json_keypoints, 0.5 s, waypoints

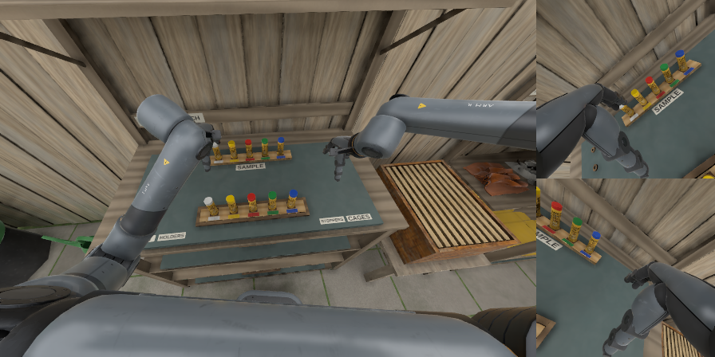R 540 -192 171, 0 1 -100, 100 9 0, 96, tips 17 -13 122, 29 106 123, 6 107 125, -13 40 66. L 515 205 223, 0 -1 -100, -100 -6 0, 96, tips 17 13 122, 29 -104 124, 6 -107 125, -13 -40 66. Base. Head 3 53. Camera 124 5 622, 60 3 -80, 5 -100 0
{"right": {"points": [540.3, -193.0, 290.5, 482.3, -197.4, 170.6, 597.8, -187.0, 170.5], "thumb": [16.8, -12.9, 121.8], "index": [29.1, 106.5, 123.3], "middle": [5.6, 106.7, 124.9], "ring": [-13.1, 40.2, 66.4]}, "left": {"points": [514.6, 205.9, 342.6, 457.0, 201.4, 222.4, 572.8, 208.7, 222.7], "thumb": [16.9, 12.7, 121.9], "index": [28.9, -104.2, 124.1], "middle": [5.6, -107.1, 124.9], "ring": [-13.1, -40.0, 66.3]}, "base": [0.0, 0.0, 0.000], "head": [0.054, 0.924]}

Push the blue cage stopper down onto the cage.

{"right": {"points": [540.3, -193.3, 290.4, 482.3, -197.8, 170.5, 597.8, -187.3, 170.3], "thumb": [17.0, -12.5, 122.1], "index": [29.1, 106.4, 123.4], "middle": [5.6, 106.9, 124.9], "ring": [-13.3, 39.9, 66.1]}, "left": {"points": [515.9, 212.7, 342.8, 458.3, 208.8, 222.7, 574.1, 215.3, 223.0], "thumb": [17.0, 13.0, 122.1], "index": [28.8, -105.7, 124.2], "middle": [5.6, -107.0, 125.1], "ring": [-13.2, -40.0, 66.4]}, "head": [0.057, 0.924]}
